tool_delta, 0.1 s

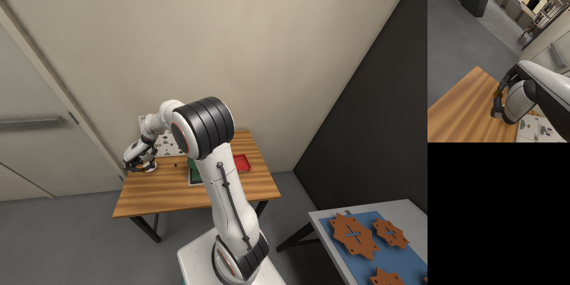R -370 622 452, 2 100 -1, -97 1 -23, 10, tips 24 44 154, 25 86 157, 9 64 89, -14 61 79, -31 60 72. Camera 797, 0 68 73, 100 0 0

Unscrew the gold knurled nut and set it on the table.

R501521550499498507490t500506498i501493496m500500500r500500500l501500500
